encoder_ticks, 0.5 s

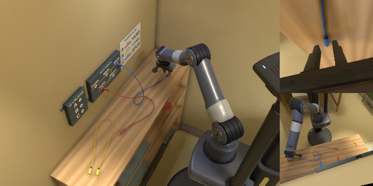R joints 34 56 62 -25 53 75, 525 -406 50, -3 -39 -92, 100 -9 0, 28. Torso joints 479. Base. Camera 75 841 1235, 32 -61 -73, -89 -46 0
2436,2689,2751,1761,2650,2902,28,479,0,0,2048

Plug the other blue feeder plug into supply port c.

2438,2699,2746,1757,2647,2916,28,479,0,0,2048
